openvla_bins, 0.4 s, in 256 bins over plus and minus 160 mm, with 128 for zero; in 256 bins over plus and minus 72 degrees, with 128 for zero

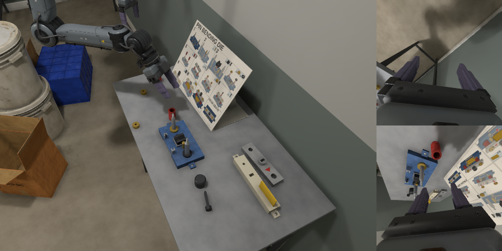R -67 -137 965, 50 74 46, 48 -67 56, 56. L -317 -587 1375, 0 65 76, 49 -66 56, 94. Base. Camera 818, -1 -65 -76

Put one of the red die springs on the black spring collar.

104 79 182 127 127 123 151 128 128 128 128 128 128 255 128 128 128
